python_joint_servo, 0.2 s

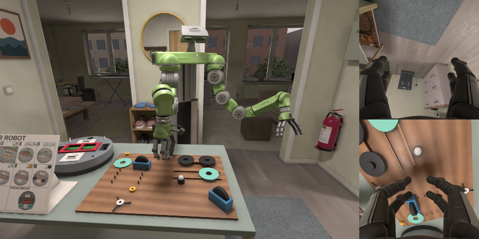R joints 31 20 69 29 106 163 130, 512 -452 129, -1 -1 -100, 59 -81 0, 30, tips 18 -23 147, 18 23 147, -18 23 147, -18 -23 147. L joints 37 22 16 85 151 135 -8, 551 455 34, 41 -14 -90, 32 95 0, 126, tips 18 74 147, 18 -74 147, -18 -74 147, -18 74 147. Torso joints 605. Base. Camera 1118 -730 506, -82 48 -31, 51 86 -1
right.servo_j([0.536, 0.342, 1.196, 0.502, 1.858, 2.839, 2.269])
right.gripper.move(0.030)
right.move_thumb(0.018, -0.023, 0.147)
right.move_index(0.018, 0.023, 0.147)
right.move_middle(-0.018, 0.023, 0.147)
right.move_ring(-0.018, -0.023, 0.147)
left.servo_j([0.649, 0.380, 0.274, 1.488, 2.633, 2.364, -0.134])
left.gripper.move(0.126)
left.move_thumb(0.018, 0.074, 0.147)
left.move_index(0.018, -0.074, 0.147)
left.move_middle(-0.018, -0.074, 0.147)
left.move_ring(-0.018, 0.074, 0.147)
torso.move(0.605)
base.move(0.000, 0.000, 0.000)

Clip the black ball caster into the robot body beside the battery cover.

right.servo_j([0.459, 0.431, 1.033, 0.570, 1.913, 2.789, 2.287])
right.move_middle(-0.018, 0.022, 0.147)
right.move_ring(-0.018, -0.024, 0.147)
left.servo_j([0.650, 0.380, 0.275, 1.489, 2.633, 2.365, -0.135])
